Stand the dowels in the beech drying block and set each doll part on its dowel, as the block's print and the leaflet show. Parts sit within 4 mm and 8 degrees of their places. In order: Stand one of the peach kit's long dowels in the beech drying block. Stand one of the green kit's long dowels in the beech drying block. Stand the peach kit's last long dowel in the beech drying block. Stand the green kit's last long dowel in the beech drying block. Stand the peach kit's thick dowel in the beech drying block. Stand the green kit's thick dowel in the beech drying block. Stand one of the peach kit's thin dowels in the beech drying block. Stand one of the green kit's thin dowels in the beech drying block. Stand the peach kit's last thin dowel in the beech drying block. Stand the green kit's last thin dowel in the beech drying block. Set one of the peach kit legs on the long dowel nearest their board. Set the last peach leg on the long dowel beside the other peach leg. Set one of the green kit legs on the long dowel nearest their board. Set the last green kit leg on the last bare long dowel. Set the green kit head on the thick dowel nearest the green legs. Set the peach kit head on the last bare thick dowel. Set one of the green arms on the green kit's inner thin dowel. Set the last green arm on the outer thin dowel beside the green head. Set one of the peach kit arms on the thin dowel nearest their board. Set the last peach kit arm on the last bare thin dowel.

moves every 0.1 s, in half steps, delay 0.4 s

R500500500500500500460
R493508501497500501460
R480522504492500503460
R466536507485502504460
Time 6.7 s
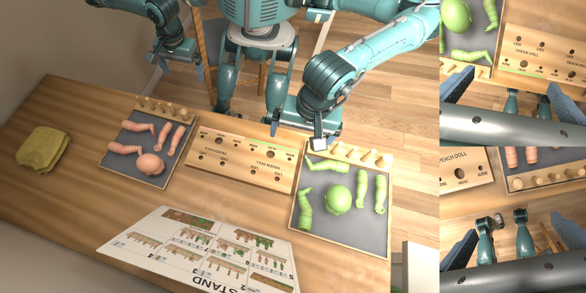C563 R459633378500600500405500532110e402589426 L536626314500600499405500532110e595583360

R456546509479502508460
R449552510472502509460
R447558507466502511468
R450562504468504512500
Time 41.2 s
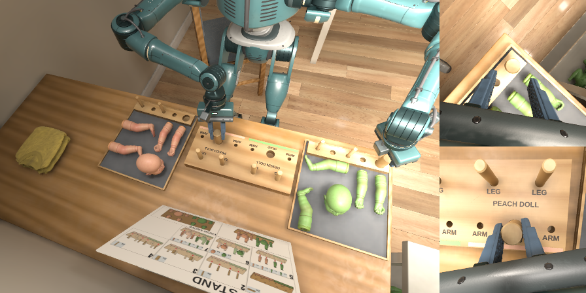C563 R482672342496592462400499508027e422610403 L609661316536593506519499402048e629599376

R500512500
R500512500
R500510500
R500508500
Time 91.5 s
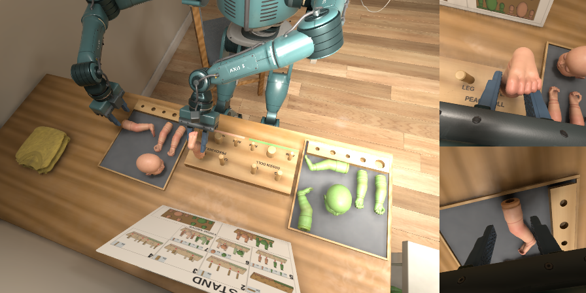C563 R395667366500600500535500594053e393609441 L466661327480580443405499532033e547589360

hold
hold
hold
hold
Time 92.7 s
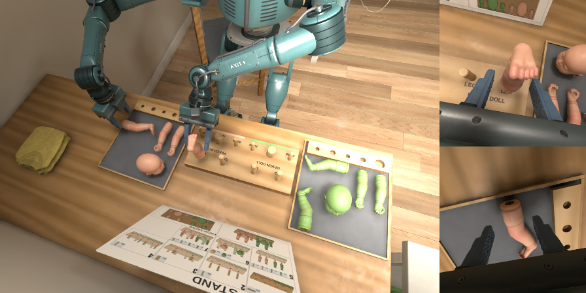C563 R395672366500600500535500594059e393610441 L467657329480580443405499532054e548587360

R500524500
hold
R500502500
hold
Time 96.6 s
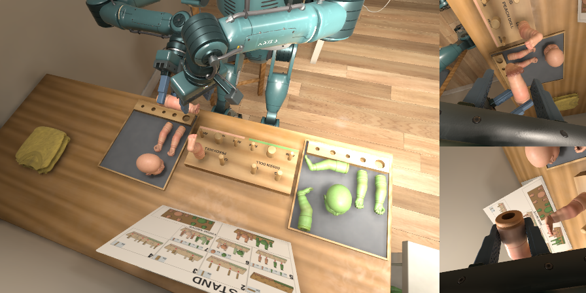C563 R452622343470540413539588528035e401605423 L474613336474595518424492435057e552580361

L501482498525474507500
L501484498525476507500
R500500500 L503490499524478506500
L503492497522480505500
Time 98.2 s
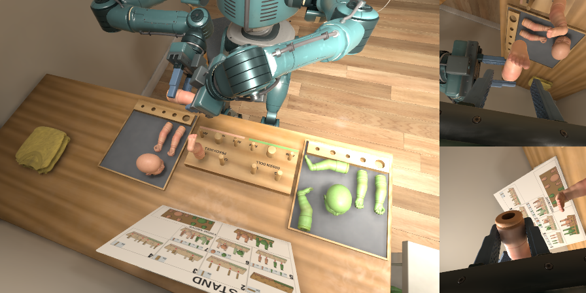C563 R460615341467531411537591518035e408603415 L475605336448575542460522411057e560585357

L486520511
L491512509
L496506505
hold
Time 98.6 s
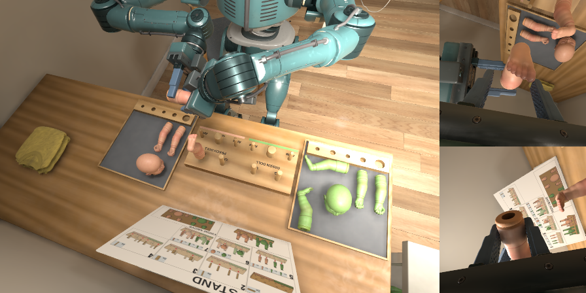C563 R460615341467531411537591518035e408603415 L470611339448575542460522411057e560588356

hold
L500500500501500498500
hold
hold
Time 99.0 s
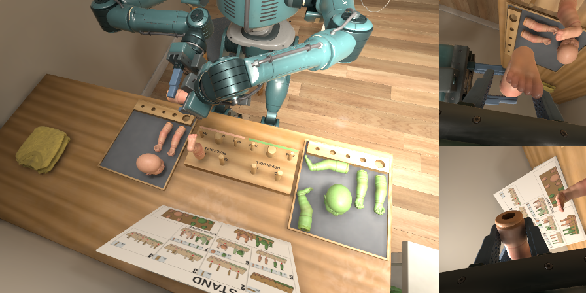C563 R460615341467531411537591518035e408603415 L468614341448575542460522411057e560590356

L500500500500500500460
L500500500500500500460
L500500500500500500460
L500500500500500500460
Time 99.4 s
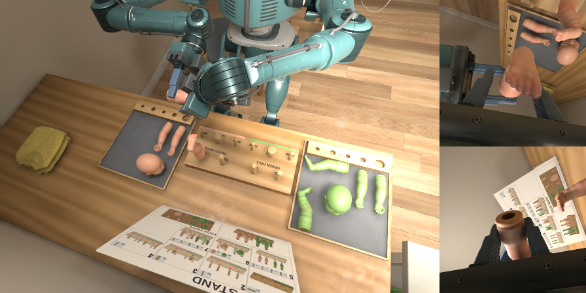C563 R460615341467531411537591518035e408603415 L468614341449575542460523411057e559590356

L500500500500500500462
L500500500
hold
hold
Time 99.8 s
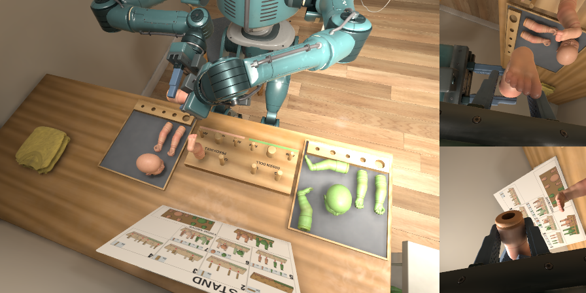C563 R460615341467531411537591518035e408603415 L468614341449575542460523411038e559590356

R500500500500500500518
hold
hold
hold
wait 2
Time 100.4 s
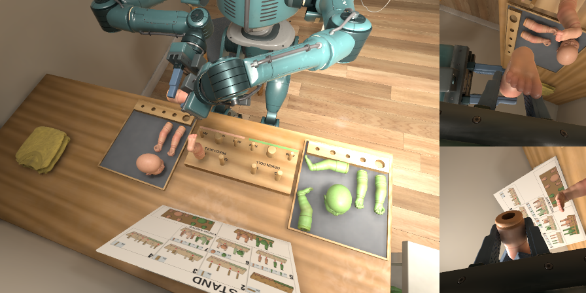C563 R460615341467531411537591518035e408603415 L468614341449575542460523411033e559590356

R502496510
R509492524
R514486537e503486499 L503498499497502501500
R516484547e504466502 L504496495494506499500
R515484544e505458502 L508496493491510496500
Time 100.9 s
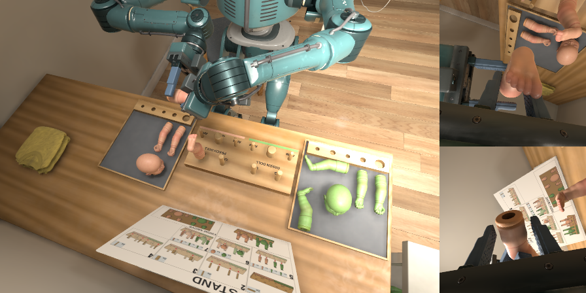C563 R460615341467531411537591518053e408603415 L468614341449575542460523411033e559590356

R511488534e506470501 L510498493485514495500
R506494520e504478502 L514498489480518495500
R503498508e502490501 L515500487476522494500
L515502487475524493500
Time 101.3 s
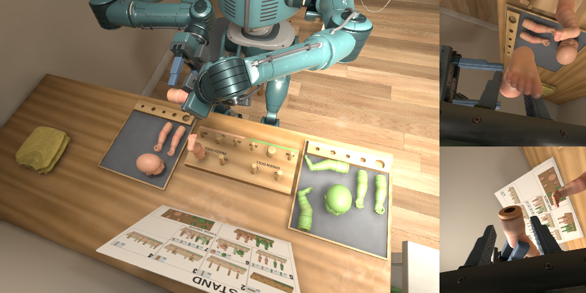C563 R463613348468531410537591518053e408599416 L469614340450576542459521411033e559589356

L515502487475526493500
L515504487475526493500
L515506487475526493500
L513506486475524493500
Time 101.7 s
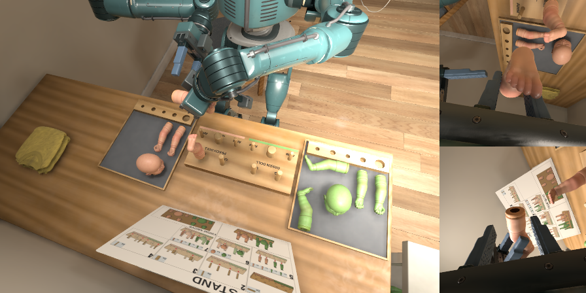C563 R464611353468531410537591518053e409594416 L472614338458583537448511415033e556587358

L513508486475524493500
L512508488473526492500e502482505
L513508486473526492500e505482504
L512510488475524493500e508490501
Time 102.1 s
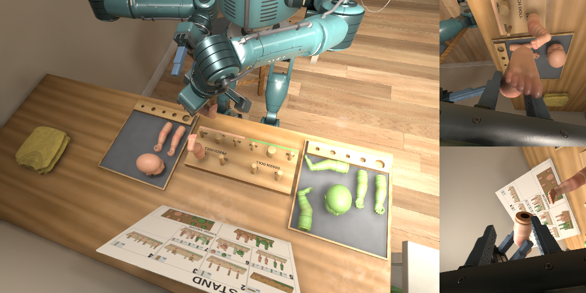C563 R464611353467531411537591518053e409594416 L475615335469591527432498426033e554584359

L513512486475524493500e513492501
L511512485475524493500e513492501
L510512487475526493500e513490501
L510514487475526493500
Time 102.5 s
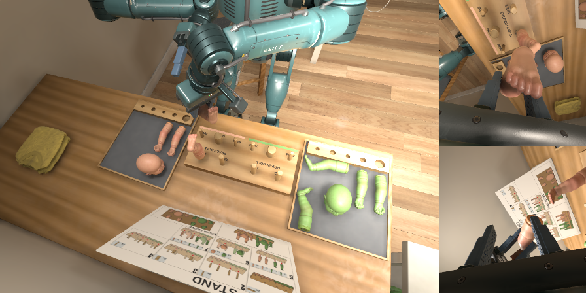C563 R464611353467531411537591518053e409594416 L477616333478597513419489442033e554581360

L508514486475524493500
L508516486475524493500
L508518486475526493500
L510520487474526495500
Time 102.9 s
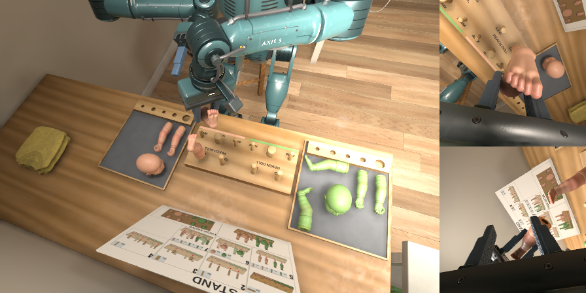C563 R464611353468531411537591518053e409594416 L479619330483599499411485458033e556579360

L510522487476524496500
L508526488476524494500
L506528487475526493500
L506532487473526492500e516498498
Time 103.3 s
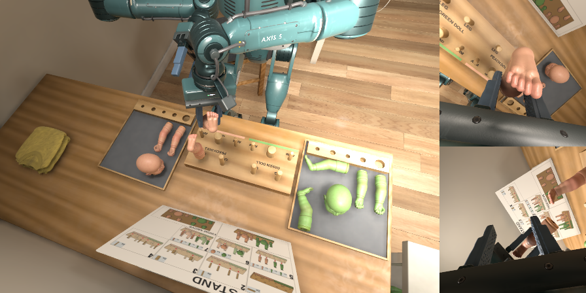C563 R464611353468531411537591518053e409594416 L482623327487597481403484482033e560578360

L508536488475524493500e516498498
L508542488475524493500
L505548489476524494500
L504552491480520495500
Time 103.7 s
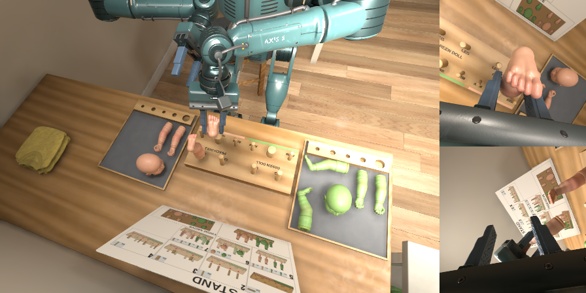C563 R464611353468531411537591518053e409594416 L483628324486593465401487504033e564578359

L502552495484516497500
L502546496488512497500
L501534498
L502520501
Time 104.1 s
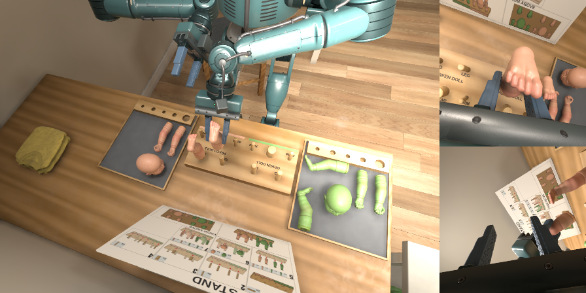C563 R464611353468531411537591518053e409594416 L485637321483585450403495524033e567579358

hold
L500500500
hold
hold
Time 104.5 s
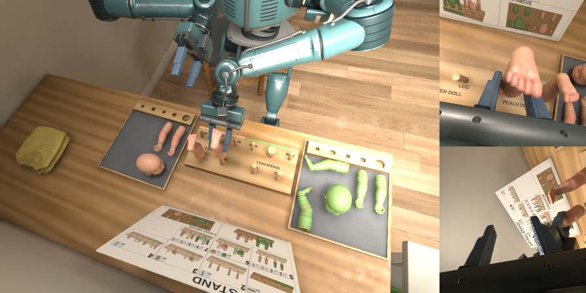C563 R464611353467531411537591518053e409594416 L485647320481581445405500532033e568584357

L500502500
L500506500497500501500e497498501
L500510500e497498501
L500510500
L499512502
L499512502
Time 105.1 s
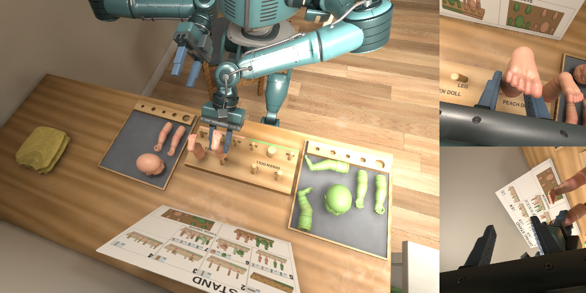C563 R464611353467531411537591518053e409594416 L485648320481581445405499532033e568584356

L500512500
L502512501
L502510501497500501500
L501510503
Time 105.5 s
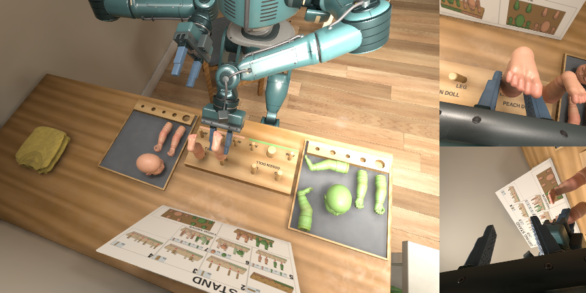C563 R464611353467531411537591518053e409594416 L485651320480580444405499532033e568585356

L501510503
L501510503497500501500
L501512503
L501510503497500501500
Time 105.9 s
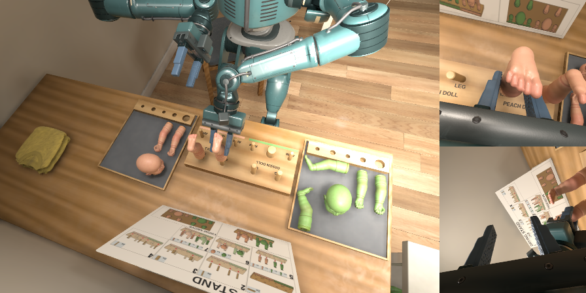C563 R464611353467531411537591518053e409594416 L485653320480580443405499532033e567586356

L501510503
L501510503
L499512502
L500512500
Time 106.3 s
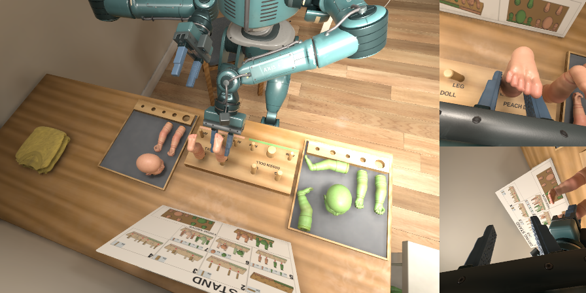C563 R464611353467531411537591518053e409594416 L485655321480579442405499532033e567587356

L501512498
L499510497
L497510497503500499500e493500501
L497508497
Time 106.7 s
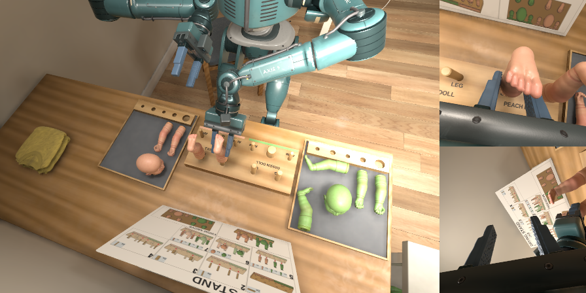C563 R464611353467531411537591518053e409594416 L485658321479578441405499532033e567588355

L500504496
hold
hold
hold
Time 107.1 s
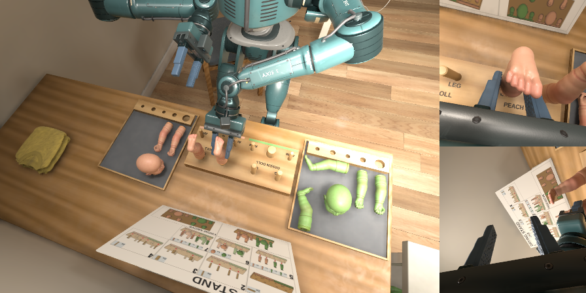C563 R464611353467531411537591518053e409594416 L485660321480579442405499532033e566589355

L500500500500500500521
hold
hold
hold
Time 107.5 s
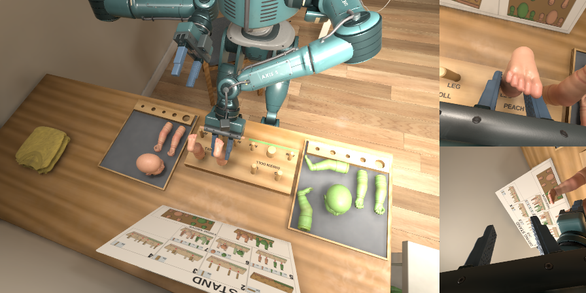C563 R464611353467531411537591518053e409594416 L485661320480579442405499532033e566590355

hold
hold
R500486500e502476505 L504484511
R500470500e504456511 L509466524
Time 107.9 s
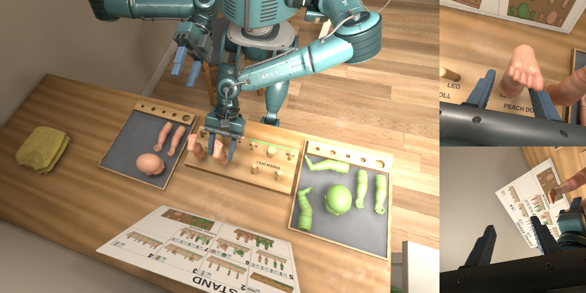C563 R464611353467531411537591518053e409594416 L485661320480579442405499532054e566590355

R499456502 L513448534
R499454502 L513444543
R500460500 L518456558
R500470500 L524472572e517470510
R500482500 L525490575e511476509
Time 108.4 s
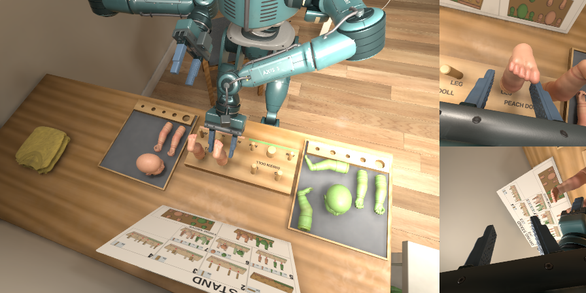C563 R464608353467530410537591518053e409589417 L486657322480579442405499532054e568587356

L521504565e504486506
L516510551e499494502
L513506539e497496501
L508504521e497498501
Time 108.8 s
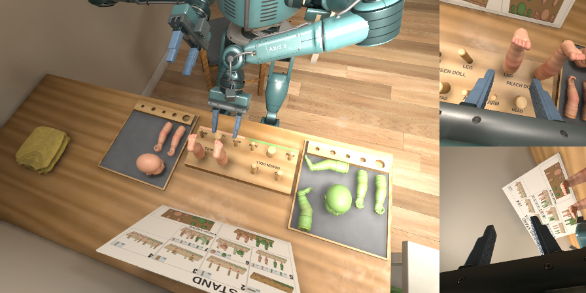C563 R464600353468531411537591518053e409585419 L490648335480579442405499532054e572580358

hold
hold
hold
B500502500
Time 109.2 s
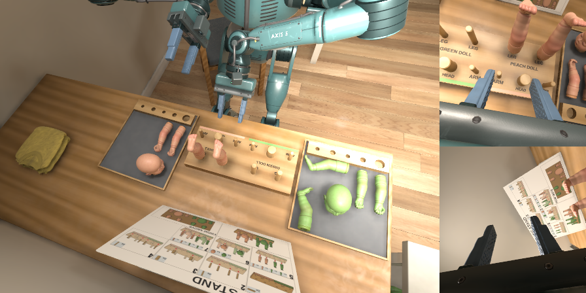C563 R464599353468531411537591518053e409585419 L494649346480579442405499532054e572578358

B502507500
R503500499 L500500500 B504514500
B505521500
B506527500
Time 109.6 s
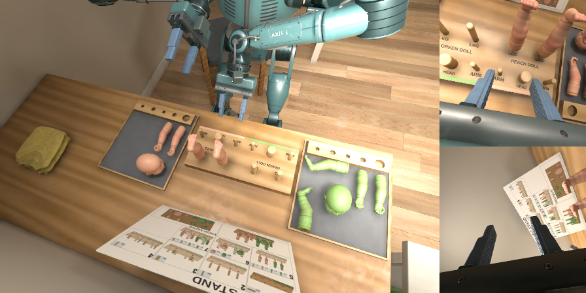C563 R464599353468531411537591518053e409585419 L495649347480579442405499532054e572578359

B507531500
B508532500
B508532500
B508530500
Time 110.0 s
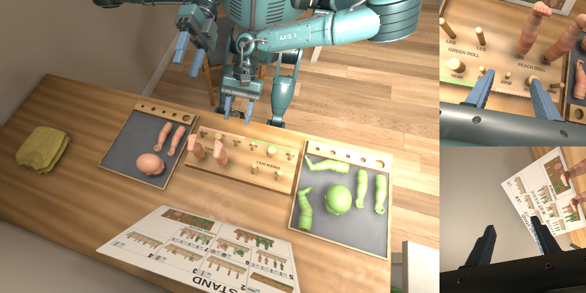C563 R470599349468531411537591518053e414585416 L500649344480579442405499532054e577578356

B507526500
B505521500
B503515500
B502508500
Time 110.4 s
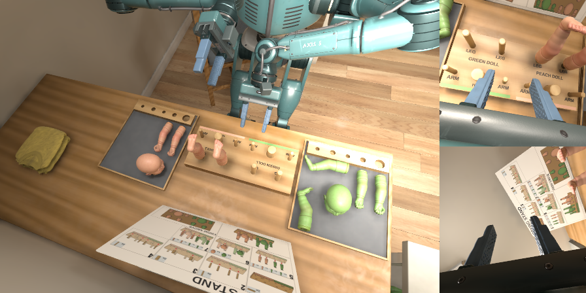C563 R483599341468531411537591518053e426585408 L513649336480579442405499532054e589578348

hold
hold
hold
hold
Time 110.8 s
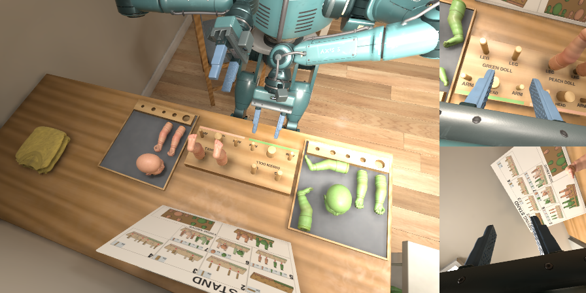C563 R490599337467531411537591518053e434585403 L520649331480579443405499532054e597578343

hold
hold
L507504484503500499505
L516506465505500498500
L525508445511500496500
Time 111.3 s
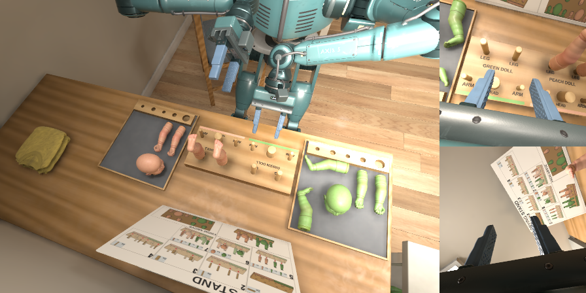C563 R490599337468531411537591518053e435585402 L520649331480579442405499532054e598578342

L530508433516500494500
L538508421520500494500
L543506410525500494500
L545506404526500490500e528520497
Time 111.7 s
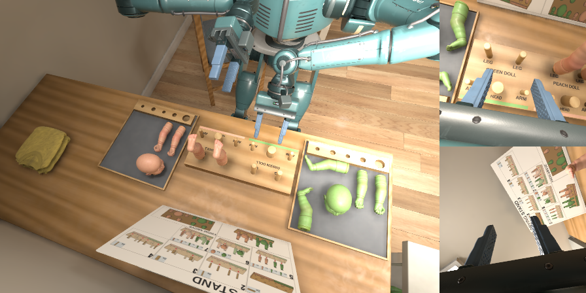C563 R490599337468531411537591518053e435585402 L522650326481581445405499532059e601579342

L545508406529500489500e507520494
L544510408529500489500
L545512406529500489500
L541518415526500490500
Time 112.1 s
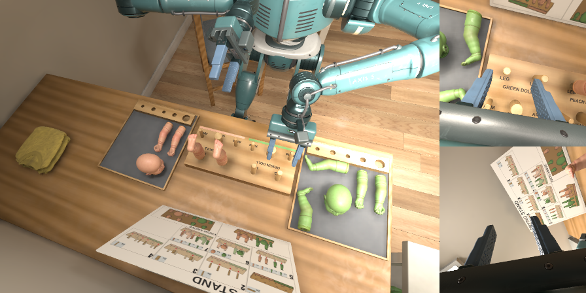C563 R490599337468531411537591518053e435585402 L531651308485590459405499532059e610583341

L536522426526500492500
L531528435524500491500
L527538444519500491500
L519542463511500494500
